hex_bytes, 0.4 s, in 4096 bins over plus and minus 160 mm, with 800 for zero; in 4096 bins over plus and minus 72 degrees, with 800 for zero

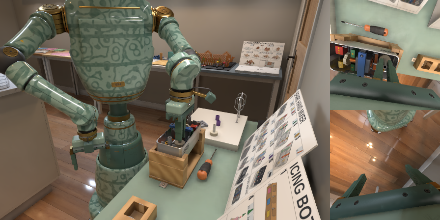R -281 509 680, 0 100 0, 96 0 29, 110. L 49 328 583, 0 100 -1, -45 -1 -89, 11. Base. Camera 1283, 0 38 92, 100 0 0

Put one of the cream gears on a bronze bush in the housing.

800800800800800800000800800800800800800C8C800800800
